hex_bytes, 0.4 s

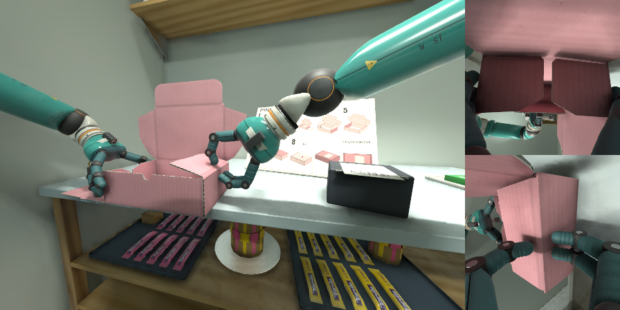R -35 81 330, -73 61 30, 60 79 -16, 21, tips 0 -20 128, 12 19 131, -12 19 131. L -239 110 378, 79 59 -18, 23 0 97, 126, tips 0 93 133, 12 -86 139, -12 -90 137. Base. Head 14 8. Camera 946, 0 14 99, 100 0 0

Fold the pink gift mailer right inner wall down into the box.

80781C814800800800D1080080380D800800800800800800800800800800800800000800800800800800800800800800800800800800800
